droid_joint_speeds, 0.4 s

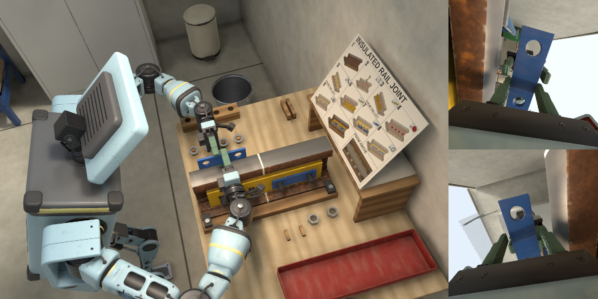R joints 102 42 -84 101 -9 32 -2, 508 1 263, 0 100 0, 0 0 -100, 66. L joints 99 47 -82 108 -11 29 -1, 482 14 263, 1 -100 1, 1 1 100, 50. Torso joints 409. Base. Camera 456 -765 1316, 4 61 -79, 97 -22 -12

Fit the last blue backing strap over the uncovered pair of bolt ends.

[0.01, 0.00, 0.00, 0.00, 0.00, 0.00, 0.00, 0.68, 0.00, 0.00, 0.00, 0.00, 0.00, 0.00, 0.00, 0.69, 0.000, 0.000, 0.000, 0.000]
